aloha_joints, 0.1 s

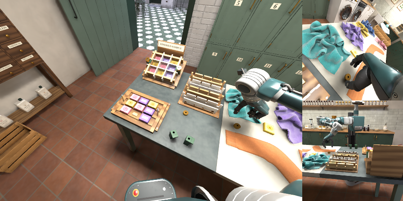R joints 98 88 -106 113 60 -105 128, 373 -492 91, 0 4 -100, -27 -96 -3, 52, tips 15 13 124, 24 80 126, 7 80 125, -10 40 66, -22 39 59. Torso joints 639. Base. Camera 127 -13 555, 63 -6 -78, -10 -99 0
[1.704, 1.543, -1.854, 1.971, 1.046, -1.835, 2.240, 0.54, 0.015, 0.013, 0.124, 0.024, 0.080, 0.126, 0.007, 0.080, 0.125, -0.010, 0.040, 0.066, -0.022, 0.039, 0.059, 0.639, 0.000, 0.000, 0.000]

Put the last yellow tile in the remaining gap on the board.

[1.675, 1.598, -1.841, 1.857, 1.027, -1.822, 2.217, 0.54, 0.015, 0.013, 0.124, 0.024, 0.080, 0.126, 0.007, 0.080, 0.125, -0.010, 0.040, 0.066, -0.021, 0.039, 0.059, 0.639, 0.000, 0.000, 0.000]
